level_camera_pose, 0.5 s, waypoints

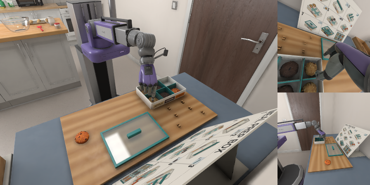R 61 417 512, 6 100 8, 3 8 -100, 36, tips 15 9 122, 15 85 123, 7 36 84, -8 31 76, -18 32 67. Base. Camera 511, 0 63 78, 100 0 0
R515604378506600508503508400036t500500500i500500500m500500500r500500500l500500500 B500500500

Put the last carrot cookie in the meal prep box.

R472605350501600505539504408036t500499500i500501500m499501503r500500502l500500503
